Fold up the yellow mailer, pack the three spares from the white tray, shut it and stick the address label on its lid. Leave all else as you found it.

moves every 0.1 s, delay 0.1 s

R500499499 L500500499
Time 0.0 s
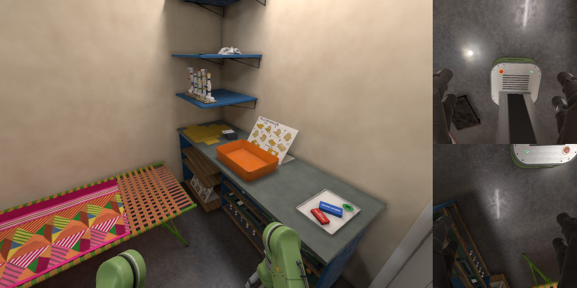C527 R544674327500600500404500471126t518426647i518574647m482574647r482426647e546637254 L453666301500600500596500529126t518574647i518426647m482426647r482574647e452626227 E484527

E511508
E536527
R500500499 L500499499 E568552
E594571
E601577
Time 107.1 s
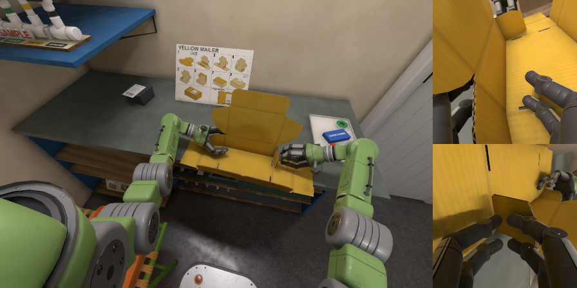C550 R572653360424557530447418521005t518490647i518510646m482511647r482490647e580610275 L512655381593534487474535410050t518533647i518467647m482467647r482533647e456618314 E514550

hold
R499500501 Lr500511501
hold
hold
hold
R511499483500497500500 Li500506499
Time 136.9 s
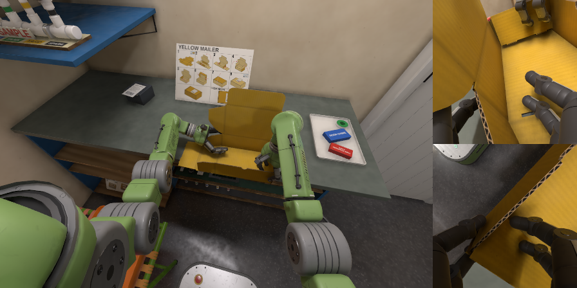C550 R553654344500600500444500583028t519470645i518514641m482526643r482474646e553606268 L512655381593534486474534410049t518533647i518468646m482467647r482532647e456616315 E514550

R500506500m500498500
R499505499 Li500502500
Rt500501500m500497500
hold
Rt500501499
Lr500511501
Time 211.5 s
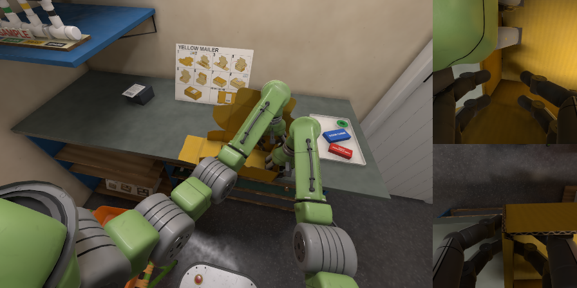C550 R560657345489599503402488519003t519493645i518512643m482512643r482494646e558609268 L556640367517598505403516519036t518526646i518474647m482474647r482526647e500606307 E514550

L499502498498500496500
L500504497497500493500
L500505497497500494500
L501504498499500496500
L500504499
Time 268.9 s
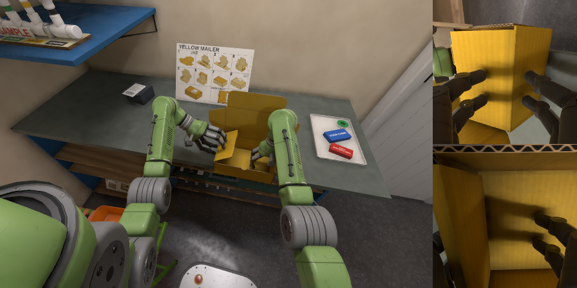C550 R553660356498600501402498521075t518454646i518545646m482546646r482454647e554610279 L504643366571569485433572515047t519532647i518469646m482468646r482532646e459616301 E514550

Ri500494501 L507504498505500521500i500498500
L506505498505500521500
L506506498505500522500
L506507497505500522500i500500501m500501500
L506506498505500522500i500501500
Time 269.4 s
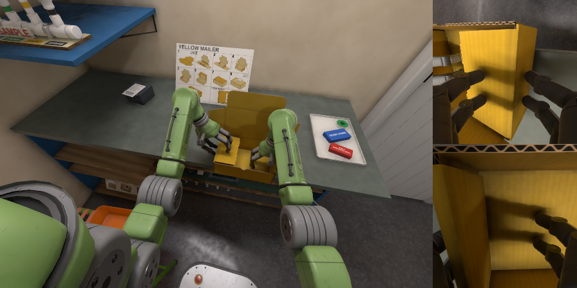C550 R553660356498600501402498521076t518454646i518546646m482546646r482454647e554610279 L506646366540591492411541520049t519532647i518467646m482467647r482532646e467614300 E514550

L504505498504500517500
Le507487497
L501501499500500502500
hold
hold
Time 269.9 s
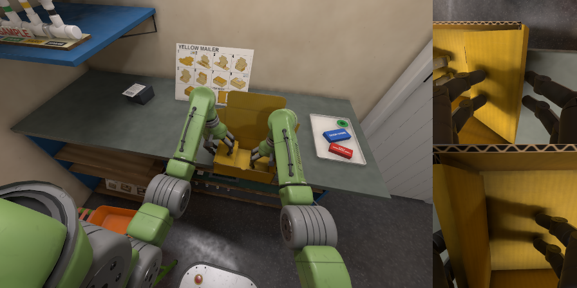C550 R553660356498600501402498521076t518454646i518546646m482546646r482454647e554610279 L507647366526596495406526521048t519532647i518468646m482468647r482532646e471612299 E514550

R502505496t500505500i500493500m500494500r500505500 L502505499502500507500t500495500i500505500r500495500
R503502496499501498500i500494500m500495500 L504508499503500514500
R504499496t500505500i500495500m500495500r500505500e499502500 L504510498503500517500t500494500i500499500e515493497
R505496496t500505500i500495500m500495500r500505500e500503501 L503510498504500516500t500499500r500499500e513493496
R504493497t500505500i500495500m500495500r500505500e500503501 L501510498503500510500t500493498i500509498m500510498r500492498e508499496
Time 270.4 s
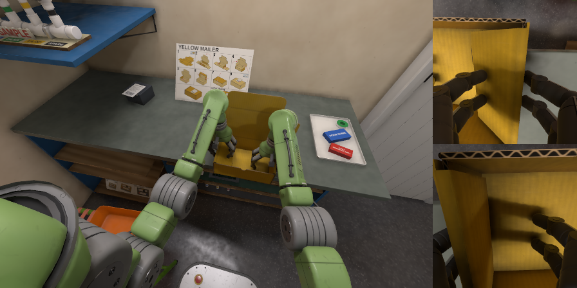C550 R554661355499600500402499522065t518461646i518541646m482542646r482460647e554612278 L507652365505600499402505522043t519528647i518468646m482468647r482528646e476611298 E514550

R504492498t500505500i500495500m500495500r500505500 L498510499502500505500t500494498i500512498e504503498
R504492499t500505500i500495500m500495500r500505500 L497508500501500504500t500493498i500512498r500491498
R503492498t500504500i500495500m500495500r500505500 L497506500501500504500t500494499m500507499r500492499
R504493498t500504500i500495500m500495500r500505500 L498505499501500504500t500492498i500509498m500508498r500490498
R504493498t500504500i500495500m500495500r500505500 L498504499502500504500t500492498i500510498m500509498r500489498
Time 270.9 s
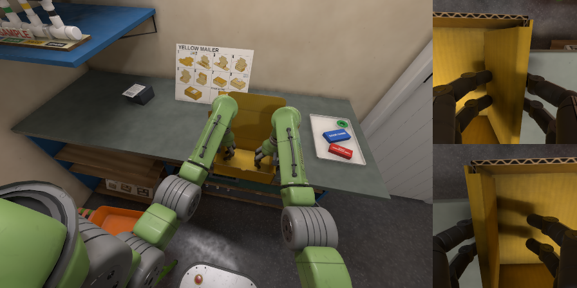C550 R556657354499600500402499521051t518468646i518534646m482535646r482467647e554610278 L506655366496600501402496522026t519521645i518478645m482478645r482521645e477612297 E514550

R504494498t500504500i500495500m500495500r500505500 L497502500502500505500t500491498i500511498m500509498r500489497
R504495498t500504500i500495500m500495500r500505500 L496501500501500505500t500492498i500511497m500509498r500489497
R504496498t500504500i500495500m500495500r500505500 L495500500501500505500t500492498i500513496m500511497r500489496
R503496499t500504500i500495500m500495500r500505500 L495500500501500504500i500515495m500513496r500488496
R502496499t500504500i500495500m500495500r500505500 L496500500501500503500t500491497i500515495m500513496r500486495
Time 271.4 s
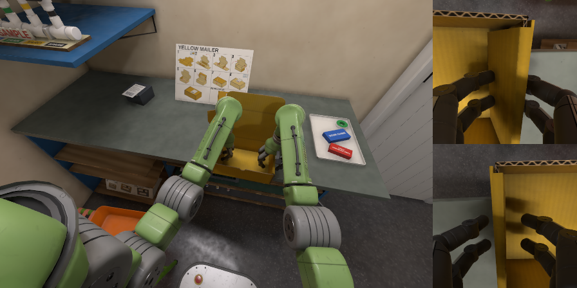C550 R558654354499600500402499521037t518474646i518527646m482528646r482474647e555609278 L504656366488599503403487521020t519517645i518481644m482481645r482517645e478612297 E514550

R502496499t500504500i500495500m500495500r500505500 L496499500t500490496i500515495m500513496r500485495
R502496498t500504500i500495500m500495500r500505500 Lt500488495i500516494m500514495r500483493
Rt500504500i500495500m500495500r500505500 L499500499i500517494m500515495r500482493
R501498498t500504500i500495500m500495500r500505500 Lt500487495i500518493m500516494r500481492
R501498499t500504500i500495500m500495500r500505500 Lt500486494i500519492m500517493r500480491
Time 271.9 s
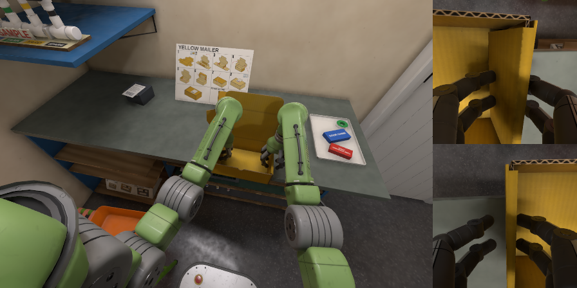C550 R559653353499600500402499522023t518481646i518520647m482520646r482482647e556608278 L503656366487599503403486521019t518517645i518482644m482482644r482517645e478613297 E514550

R501499499t500504500i500495500m500495500r500505500 Lt500485494i500520492m500518493r500479490
Rt500504500i500501500m500495500r500505500 Lt500485494i500520492m500518493r500479490
Rt500504501i500502500m500495500r500505500 Lt500487494i500519492m500517493r500480491
Rt500504501m500495500r500506500 Lt500487495i500520492m500518493r500481492
Rt500504500m500495500r500506500 Lt500486494i500521491m500519492r500480491
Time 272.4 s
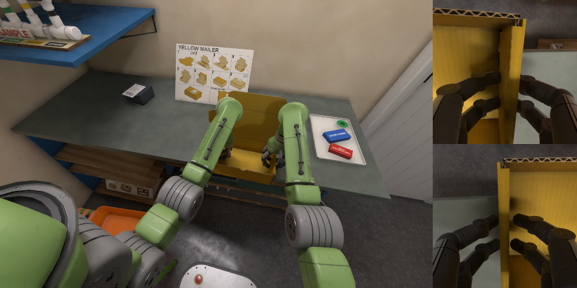C550 R559653353499600500402499522016t518487647i518519647m482513647r482488647e556608278 L503656366486599503403486521004t518510643i518490642m482489642r482509642e478613297 E514550

R499499499t500506500m500495500r500500499 Lt500485493i500522489m500520491r500478489
Rt500506500m500500499 Lt500484492i500523488m500521490r500477487
Rt500504498i500493498m500493497r500510496 Lt500484491i500524487m500522489
Rt500513493i500480492m500479490r500524490 L499499499r500476487
Rt500521487i500469484m500467481r500533481
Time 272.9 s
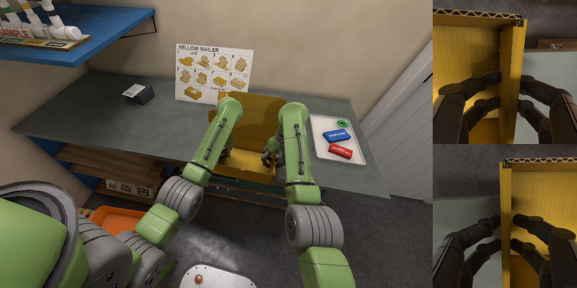C550 R559653353499600500402500521005t518492646i518513645m482512647r482492646e556608278 L503656366486599503403486521003t518510644i518490643m482489643r482509643e478613297 E514550

R498499499t500522487i500471484m500464478r500534479
hold
Ri500473485
hold
L499503499499501496500
L497510499497501489500
